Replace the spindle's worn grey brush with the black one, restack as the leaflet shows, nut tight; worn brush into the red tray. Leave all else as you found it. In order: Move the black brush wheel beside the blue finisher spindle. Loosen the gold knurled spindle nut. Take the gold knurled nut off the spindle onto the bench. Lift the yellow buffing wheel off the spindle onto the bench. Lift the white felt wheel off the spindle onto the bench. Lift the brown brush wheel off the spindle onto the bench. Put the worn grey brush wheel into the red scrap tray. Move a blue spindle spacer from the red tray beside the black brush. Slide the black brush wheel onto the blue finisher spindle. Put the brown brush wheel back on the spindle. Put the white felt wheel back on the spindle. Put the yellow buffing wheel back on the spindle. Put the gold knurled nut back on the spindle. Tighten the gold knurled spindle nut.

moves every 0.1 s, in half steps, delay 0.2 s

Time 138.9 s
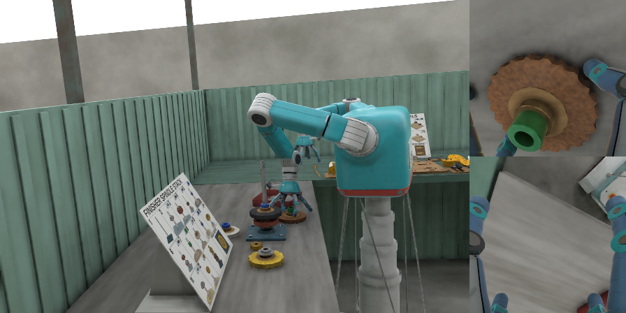C510 R583605774500600500458500409126t500427623i573500623m500572623r428500623e651544799 L544631649489596476464519592075t500546623i595500609m500457622r404500609e524526621

Lt500468489i495500504m500543481r505500504
Li495500504r505500504
L501500499t500469490i494500504r505500504
L501488499i494500504m500544481r506500504
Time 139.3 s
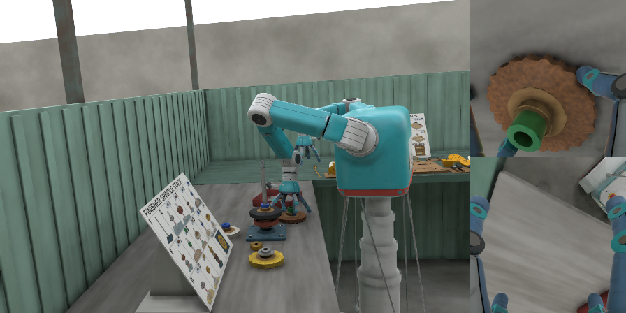C510 R583605774500600500458500409126t500427623i573500623m500572623r428500623e651544799 L544631650489596476465519592069t500543622i589500614m500460622r410500614e524526622

L501470499i494500504r506500504
L500448500i494500503
L500430500i494500503r504500502e514448475
L499414499i494500503e520438466
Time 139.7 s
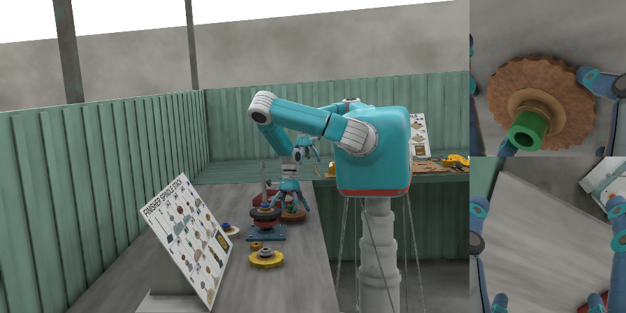C510 R583605774500600500458500409126t500427623i573500623m500572623r428500623e651544799 L544625650489597477464518592069t500543622i583500618m500460622r417500618e524522619

L499402499
L497396494i496500502r503500501
L494394491r504500502
L492394489
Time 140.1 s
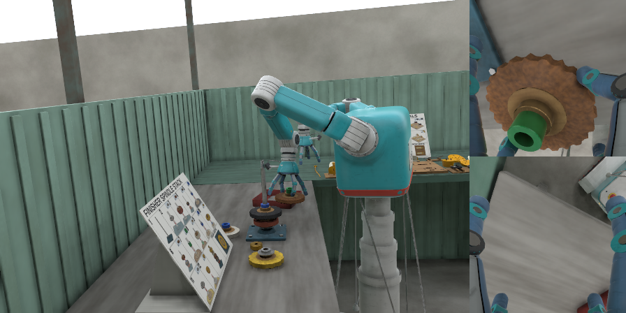C510 R583605774500600500458500409126t500427623i573500623m500572623r428500623e651544799 L543605649489597477464517592069t500543622i577500621m500460622r420500620e529509609

L489396486r503500502
L485398479499500501500e530460437
L480400472e532466435
L475404466e527478431
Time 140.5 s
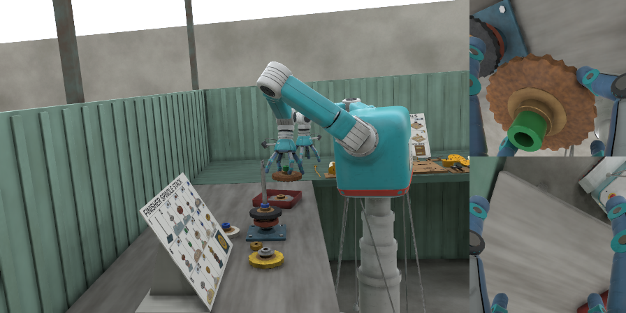C510 R583605774500600500458500409126t500427623i573500623m500572623r428500623e651544799 L541583645488597477465517592069t500543622i575500622m500460622r423500622e535499595

L469410457r499500499e524488428
L462420447e522496425
L457430442
L452446435r501500500
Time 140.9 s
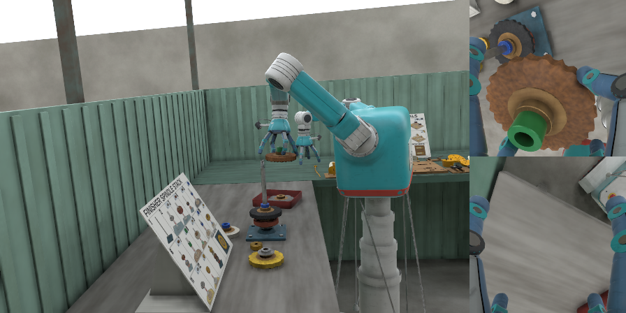C510 R583605774500600500458500409126t500427623i573500623m500572623r428500623e651544799 L534564636488597477465517592069t500543623i575500622m500461622r424500622e541496578

L450460429
L451476430
L458488438
L466500452
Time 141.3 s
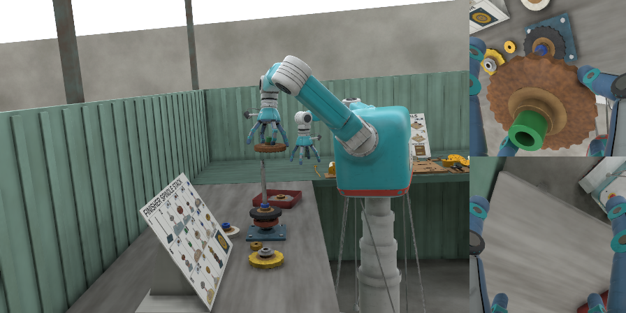C510 R583605774500600500458500409126t500427623i573500623m500572623r428500623e651544799 L524555621489597477465517592069t500544623i575500622m500461622r425500622e543501563

L476510464e506514475
L485516479
L494518489
L499512496
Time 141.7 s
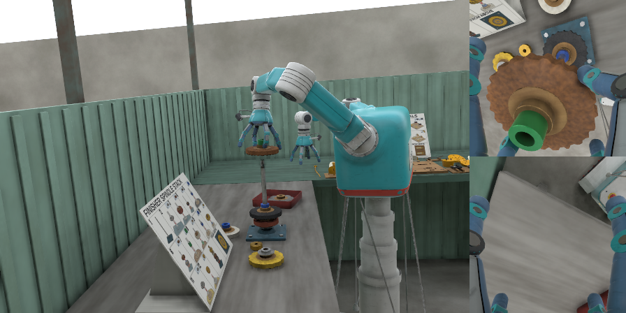C510 R583605774500600500458500409126t500427623i573500623m500572623r428500623e651543799 L518557613489597477465518592069t500544623i575500622m500461622r425500622e544504556

hold
hold
hold
L503508500
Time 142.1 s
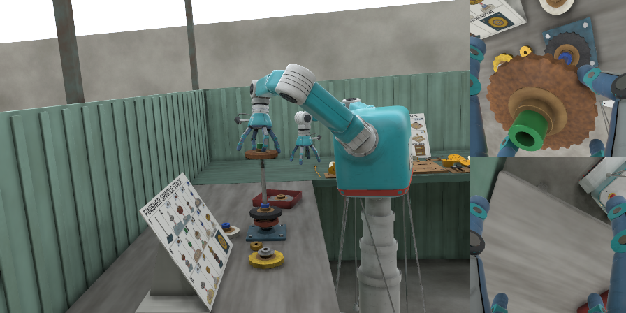C510 R583605774500600500458500409126t500427623i573500623m500572623r428500623e651544799 L517559612489597477465518592069t500544623i575500622m500461622r425500622e544505556

L504520499
L503526500
L500528500
L500530500
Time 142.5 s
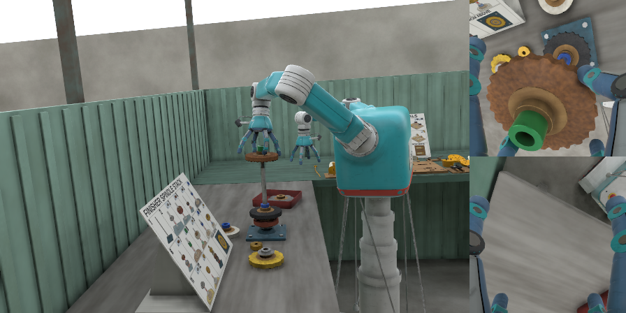C510 R583605774500600500458500409126t500427623i573500623m500572623r428500623e651544799 L517563612488597477464518592069t500544623i575500622m500461622r425500622e543506556

L501534499
L503538500
L504544499500500503500e493506504
L504556499499502507500e490506510
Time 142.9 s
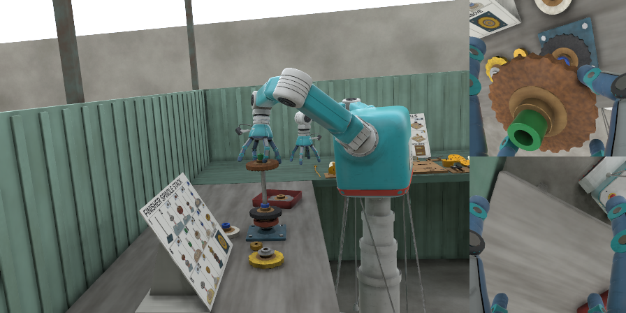C510 R583605774500600500458500409126t500427623i573500623m500572623r428500623e651544799 L517571613489597477464518592069t500544623i575500622m500461622r425500622e541508556

L506568500496502513500
L506580500
L503586500
L503576500500502500500
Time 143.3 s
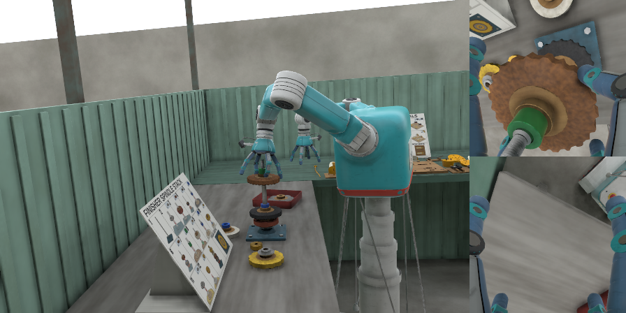C510 R583605774500600500458500409126t500427623i573500623m500572623r428500623e651544799 L517587613482595475464518592069t500544623i575500622m500461622r425500622e537511560

L503558500e479516521
L503540500
L503524500
L503510500
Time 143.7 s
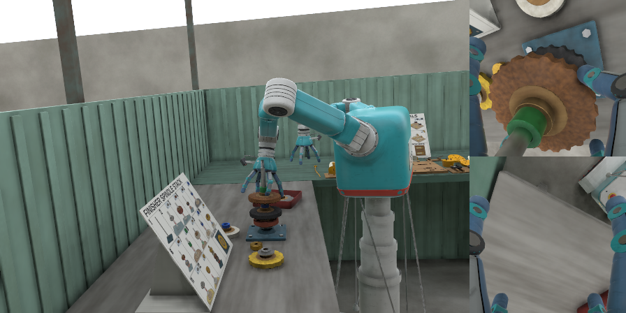C510 R583605774500600500458500409126t500427623i573500623m500572623r428500623e651544799 L517601613482595474465518592069t500544623i575500622m500462622r425500622e532515564

hold
hold
Lt500475494m500533488
L501500499t500491499m500512498
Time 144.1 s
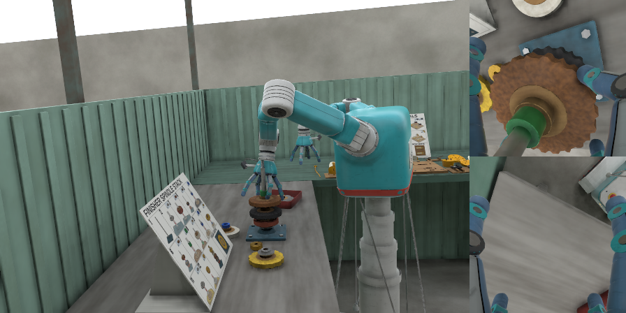C510 R583605774500600500458500409126t500427623i573500623m500572623r428500623e651544799 L517602613482595474465518592069t500544623i575500622m500461622r425500622e532515564

L501498499t500501500m500499500
Lt500502500m500498500
L501496499t500503500m500497500
L501490499t500504500m500497500
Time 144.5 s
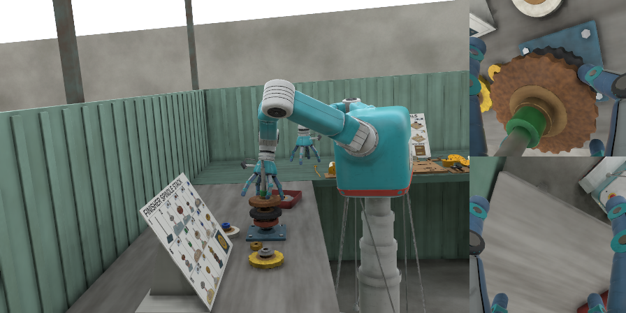C510 R583605774500600500458500409126t500427623i573500623m500572623r428500623e651544799 L517602613482595474465518592073t500546623i575500622m500459622r425500622e532515564

L501472499t500510500i510500495m500487501r490500495
L500448500t500507500i514500492m500489501r488500494
L500412500t500503500i515500491r485500491
L500382500i511500492r489500492e540464475
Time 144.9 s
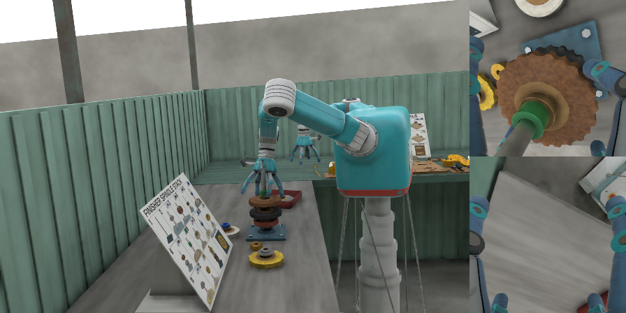C510 R583605774500600500458500409126t500427623i573500623m500572623r428500623e651544799 L517596613482595475465518592091t500554623i582500618m500450623r418500619e534514562

L500366500i508500494r491500493e543462478
L500366500500498500500i506500495r494500495e535468485
L496380501r496500497e525474495
L487400501e517476506
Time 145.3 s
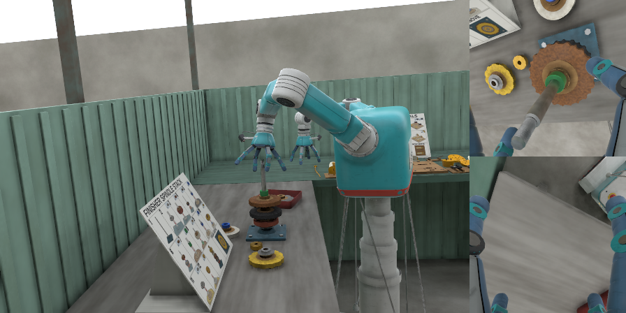C510 R583605774500600500458500409126t500427623i573500623m500572623r428500623e651544799 L518569613482595475464517592093t500554623i594500610m500447623r406500610e542506557

L459430504499494499500r499500499
L429460505499488499500
L405500506499482499500
L392534508500480497500
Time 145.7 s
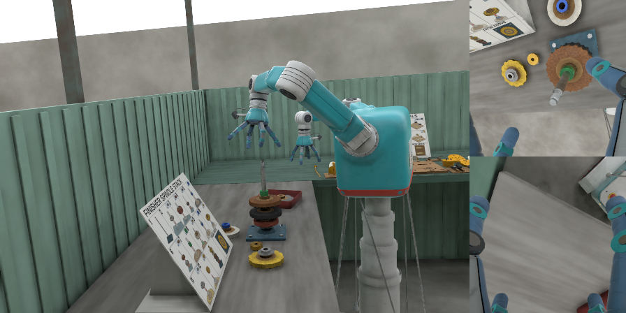C510 R583605774500600500458500409126t500427623i573500623m500572623r428500623e651544799 L509553614485595474460518590093t500553623i596500609m500447623r404500609e543503560

L401570508500480497500
L419598507500482497500e456532546
L441616502501484499500e459538538
L459624501501484499500
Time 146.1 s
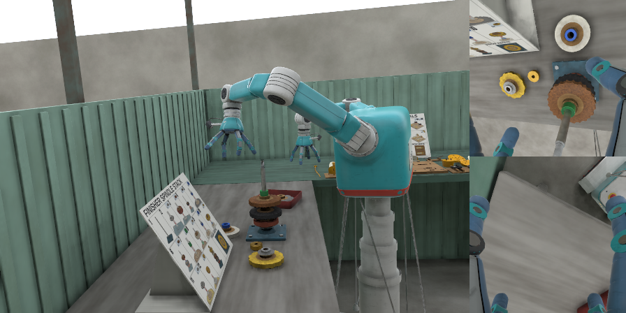C510 R583605774500600500458500409126t500427623i573500623m500572623r428500623e651544799 L488567615492596472448520583093t500553623i596500608m500447623r404500609e533508571

L473630501501486499500
L482632501501488501500
L489630500501490501500
L496622499501492499500e473554527
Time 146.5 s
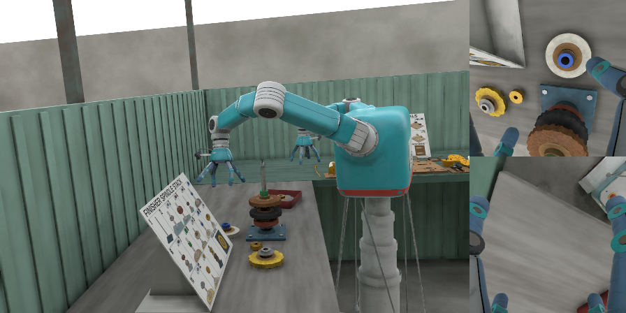C510 R583605774500600500458500409126t500427623i573500623m500572623r428500623e651544799 L481595616496596472439520577093t500553623i596500608m500447623r404500609e524520578

L499594499501494499500
L500562500501496501500
L503530500501498501500
L503508500
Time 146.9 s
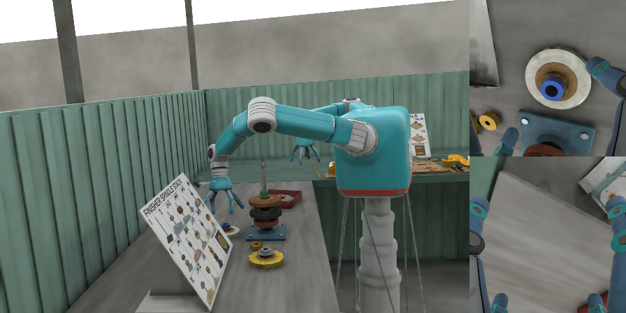C510 R583605774500600500458500409126t500427623i573500623m500572623r428500623e651544799 L479617616498596472436520574093t500553623i596500608m500447623r404500609e520530582

hold
hold
L501520499t500496500m500503500
L503542500t500488500m500511500
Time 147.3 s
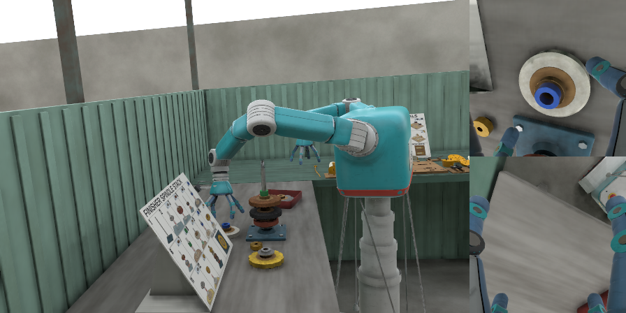C510 R583605774500600500458500409126t500427623i573500623m500572623r428500623e651544799 L480618616498596473435520574093t500553623i596500608m500447623r404500609e519530583

L503550500m500511500
L501546501t500491500m500511500
L503530500m500512500
L503512500t500493500m500512500
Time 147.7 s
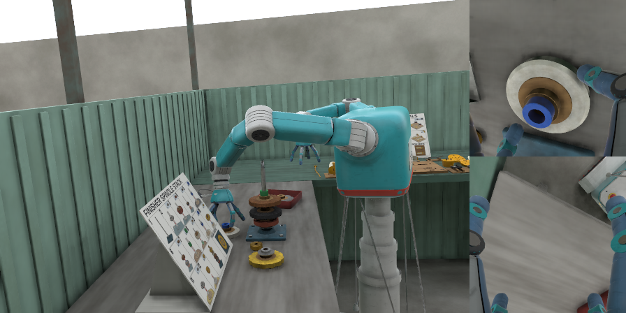C510 R583605774500600500458500409126t500427623i573500623m500572623r428500623e651544799 L480629616498596472435520574071t500542623i596500608m500457623r404500609e518536585

L501502499t500497499m500505499
Lt500485496i497500503m500521494r503500502
Lt500474491i495500504m500536485r505500504
Lt500470488i495500504m500542480r505500504
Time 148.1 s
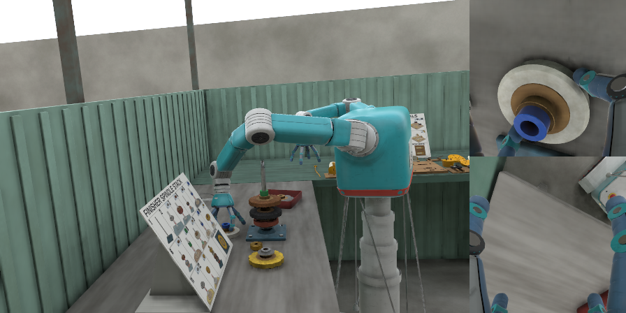C510 R583605774500600500458500409126t500427623i573500623m500572623r428500623e651544799 L480630616498596472436520574064t500539623i596500609m500462623r405500609e517537585

Li495500504m500540481r505500504
Lt500470488i495500504m500541480r505500504
Li495500504r506500504
Li494500504r506500504
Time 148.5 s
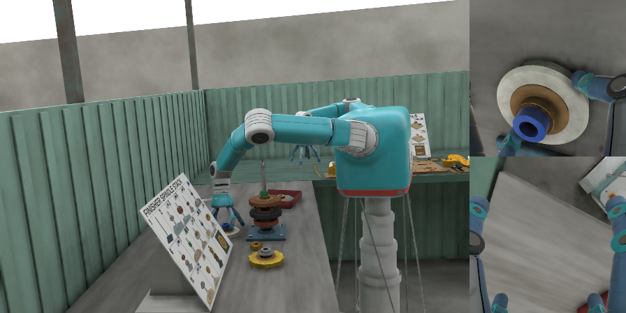C510 R583605774500600500458500409126t500427623i573500623m500572623r428500623e651544799 L480630616498596472436520574060t500537622i590500614m500463622r411500614e517537586

Li494500504r506500504
Li495500503r506500503
Li495500503r506500503
Lr506500503
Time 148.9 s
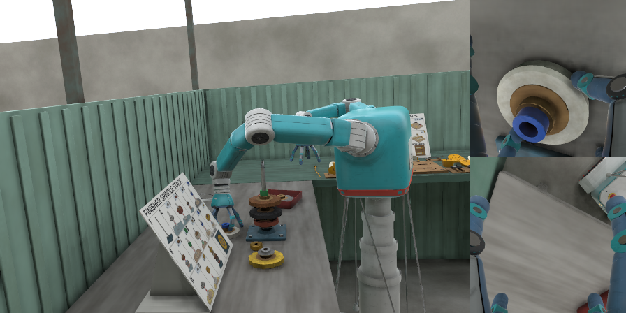C510 R583605774500600500458500409126t500427623i573500623m500572623r428500623e651544799 L480630617498596472436520574060t500537622i584500618m500463622r417500618e517537586

L503500497
L503486497
L501468499i498500501r503500501
L499444499
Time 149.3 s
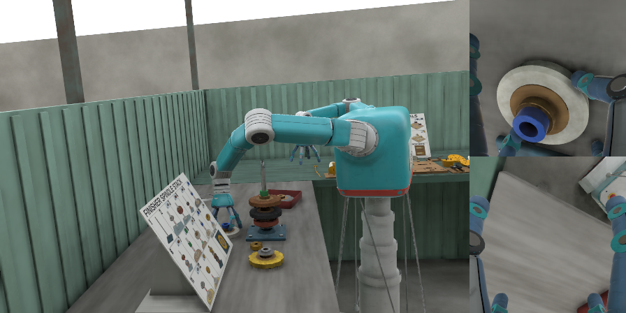C510 R583605774500600500458500409126t500427623i573500623m500572623r428500623e651544799 L480630616499596472436520574060t500537622i580500620m500463622r423500621e517537585

L501426499
L501410499500504500500
L503398500500506500500e520446483
L506392500500506500500e523444483
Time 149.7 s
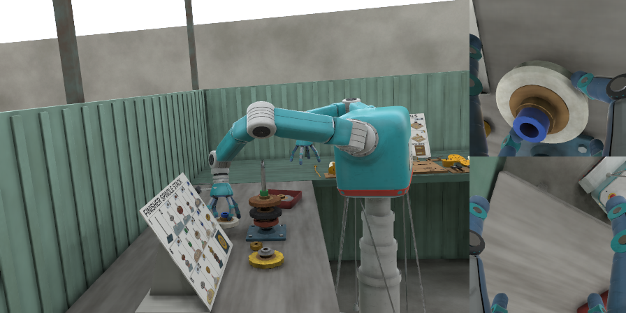C510 R583605774500600500458500409126t500427623i573500623m500572623r428500623e651544799 L480615616498596473436520575060t500537622i579500621m500463622r425500622e520529581

L508390500500506500500
L511390497500508500500
L514390497499510499500
L521392499499510499500
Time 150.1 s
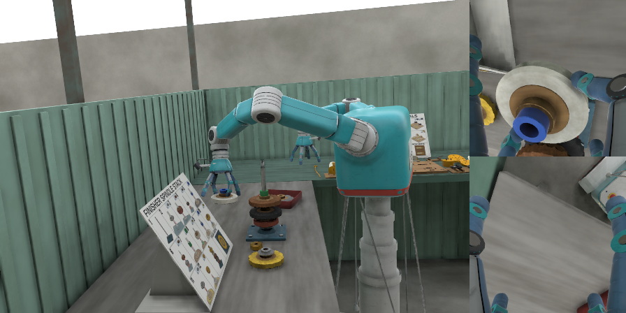C510 R583605774500600500458500409126t500427623i573500623m500572623r428500623e651543799 L481592616496596473441519578060t500537622i579500621m500463622r425500622e526518576

L528392497500510500500
L535396496500510500500e533460479
L544402493500512500500e535460479
L552414493499512499500
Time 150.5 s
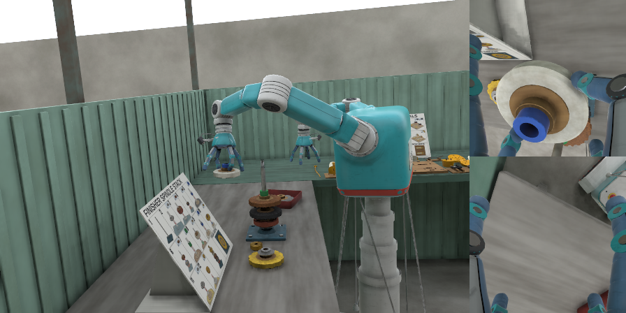C510 R583605774500600500458500409126t500427623i573500623m500572623r428500623e651544799 L487569615494596474447519583060t500537622i579500621m500463622r425500622e532509572

L561428493499512499500
L568448492500514500500
L574466489500514500500
L575484491500512500500
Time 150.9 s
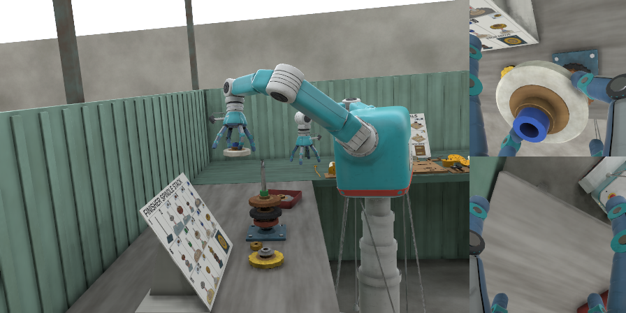C510 R583605774500600500458500409126t500427623i573500623m500572623r428500623e651544799 L500554614491596474456519588060t500537622i579500621m500463622r425500622e539504565

L572498491499510499500
L558512493499508499500
L540522495501506499500
L523528497
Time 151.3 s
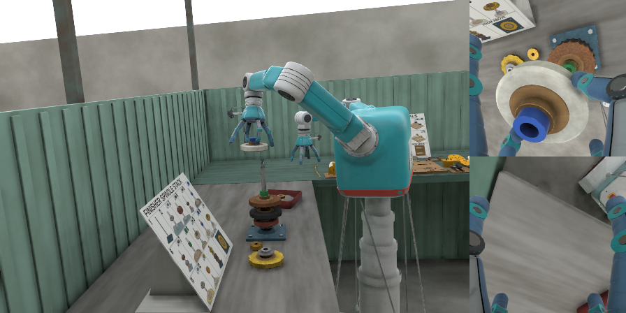C510 R583605774500600500458500409126t500427623i573500623m500572623r428500623e651544799 L515554612489596474463520591060t500537622i579500621m500463622r425500622e544504558

L511526497e500502497
L504516499499500499500
hold
hold
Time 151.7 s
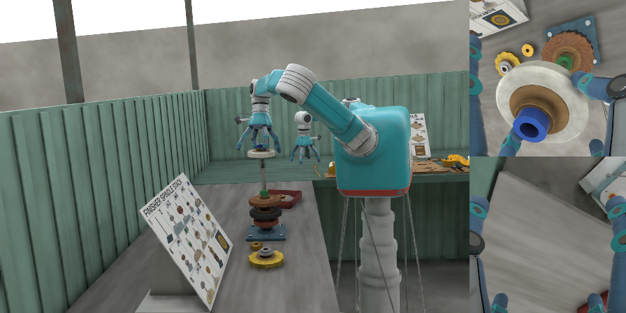C510 R583605774500600500458500409126t500427623i573500623m500572623r428500623e651543799 L518559612489596475464520591060t500537622i579500621m500463622r425500622e544505556

hold
L503508500
L503518500
L501526499
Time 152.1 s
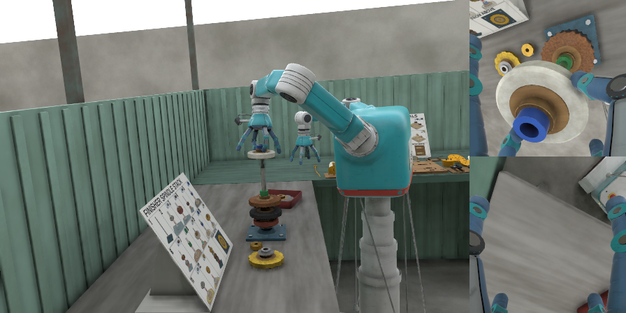C510 R583605774500600500458500409126t500427623i573500623m500572623r428500623e651543799 L518560612489596475465520591060t500537622i579500621m500463622r425500622e544505556

L501528499
L501530499
L503532500
L501536501
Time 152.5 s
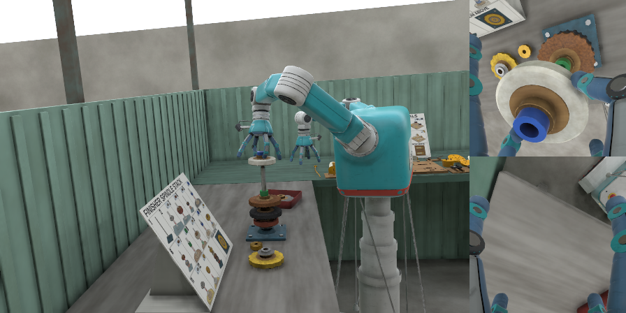C510 R583605774500600500458500409126t500427623i573500623m500572623r428500623e651544799 L518567612490596475464520591060t500537622i579500621m500463622r425500622e542507556

L501542499
L504554499499502507500e490506510
L506562500496504513500
L504560499496504510500
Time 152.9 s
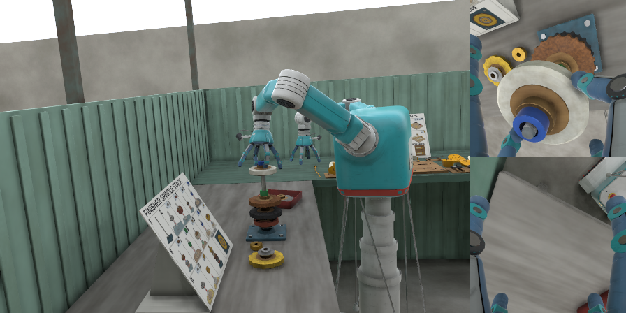C510 R583605774500600500458500409126t500427623i573500623m500572623r428500623e651544799 L518577612487596474464520591060t500537622i579500621m500464622r425500622e540509558

L501550499
L501536499
L501524499
hold
